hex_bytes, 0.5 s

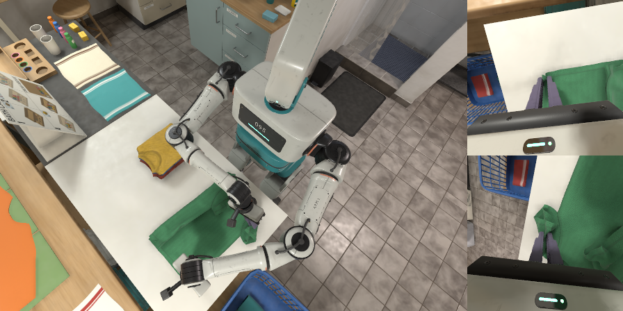R 141 953 160, 30 93 -22, -75 37 55, 10. L -97 964 -30, -13 99 -7, -71 -4 70, 12. Base. Camera 980, 6 90 44, 100 -7 0

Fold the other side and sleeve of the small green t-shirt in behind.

80582E80D8097FD805FFF7F9862804800800800FD5800800800
